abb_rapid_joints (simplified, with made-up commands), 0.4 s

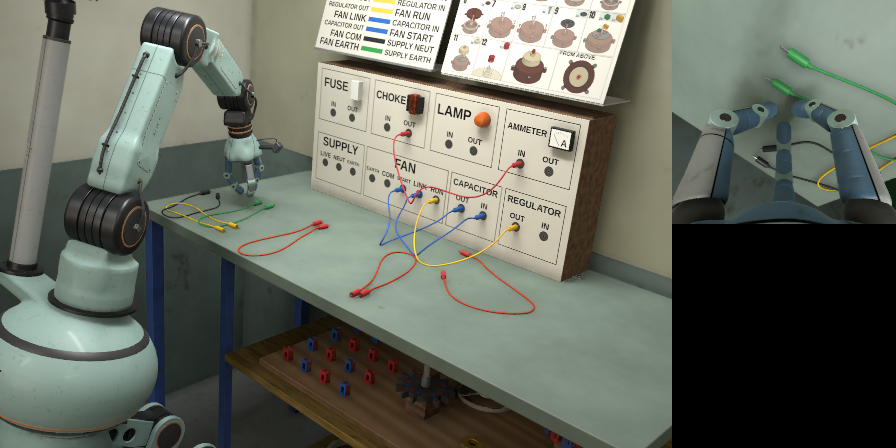R joints -27 13 99 -13 46 -153, 470 215 45, 20 3 -98, -97 -13 -20, 20, tips 0 -18 147, 16 9 147, -15 9 147. Torso joints 101. Base. Camera -693 -1259 630, 67 66 -34, 72 -69 7
MoveAbsJ [-27.1,13.0,99.4,-12.9,46.0,-153.4], v10, fine, tool0;
g_MoveTo 19.6;
Set_thumb [0.0,-17.5,146.6];
Set_index [15.7,9.1,146.8];
Set_middle [-15.4,8.7,146.6];
Set_torso [101.0];
Set_base [0.0,0.0,0.0];

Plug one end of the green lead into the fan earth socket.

MoveAbsJ [-24.4,15.4,98.5,-11.7,44.0,-157.0], v80, fine, tool0;
g_MoveTo 19.9;
Set_thumb [0.0,-17.7,146.6];
Set_index [15.9,9.3,146.9];
Set_middle [-16.0,9.3,146.8];
